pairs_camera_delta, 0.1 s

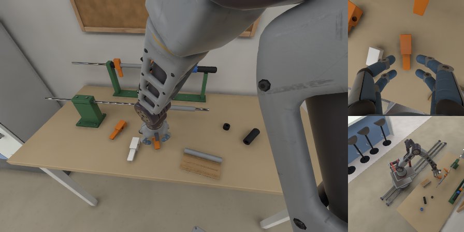R -79 89 618, -8 46 88, 97 -17 18, 44, tips 19 -30 146, 18 30 146, -18 30 146, -18 -30 146. Base. Head 30 44. Camera 562, 0 -72 -69

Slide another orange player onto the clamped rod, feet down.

position x=-1 y=+11 z=+20 grip=+1 thumb thumb_x=+0 thumb_y=+0 thumb_z=+0 index index_x=+0 index_y=+0 index_z=+0 middle middle_x=+0 middle_y=+0 middle_z=+0 ring ring_x=+0 ring_y=+0 ring_z=+0 | base forward=+0 left=+0 turn_left=+0.0
